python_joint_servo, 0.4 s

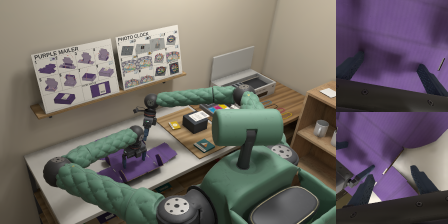R joints 90 37 -102 85 110 -72 -5, 854 -133 93, -16 29 -94, 73 -61 -31, 73. L joints 83 26 -100 98 75 -76 74, 775 -8 16, 10 0 -100, -1 -100 0, 108. Torso joints 710. Base. Camera -456 705 1285, 67 -50 -55, -58 -81 4
right.servo_j([1.567, 0.639, -1.777, 1.490, 1.912, -1.250, -0.090])
right.gripper.move(0.073)
left.servo_j([1.440, 0.455, -1.741, 1.702, 1.317, -1.332, 1.285])
left.gripper.move(0.108)
torso.move(0.710)
base.move(0.000, 0.000, 0.000)

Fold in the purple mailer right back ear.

right.servo_j([1.571, 0.568, -1.770, 1.444, 1.867, -1.413, -0.661])
right.gripper.move(0.110)
left.servo_j([1.434, 0.448, -1.752, 1.695, 1.304, -1.332, 1.289])
left.gripper.move(0.109)
torso.move(0.711)
